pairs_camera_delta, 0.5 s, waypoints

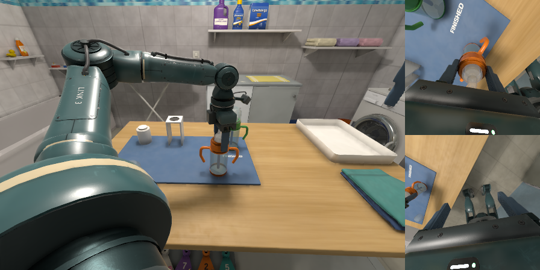R 293 -29 173, 0 86 52, 66 39 -64, 110. L 60 23 534, 1 86 52, 24 50 -83, 60. Base. Head 49 31. Camera 433, 0 -86 -51

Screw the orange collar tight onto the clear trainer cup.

R: position x=+0 y=-1 z=+2 rotation rx=-0.1 ry=+0.0 rz=+0.0 | L: position x=-4 y=+16 z=+11 rotation rx=+0.0 ry=+48.8 rz=+30.0 grip=-9 | base forward=+0 left=+0 turn_left=+0.0
